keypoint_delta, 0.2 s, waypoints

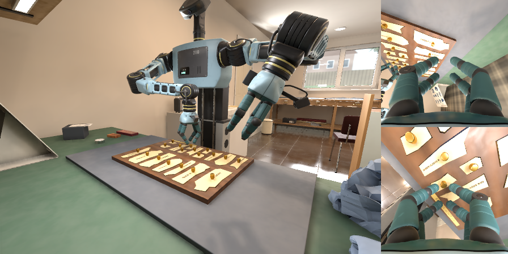R -6 220 771, -1 100 1, -93 0 -36, 17, tips 18 -18 131, 19 16 131, -19 11 129, -19 -11 129. L 115 85 398, -46 88 14, -29 0 -96, 20, tips 19 18 131, 19 -19 131, -19 -18 131, -19 18 131. Base. Camera 281, 0 20 98, 100 0 0

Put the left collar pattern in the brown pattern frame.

R473476510505501502496501499t500499501i500503500m500506502r500494502 L500500500498500496501500505i500500500m500500500r500500499 B500500500
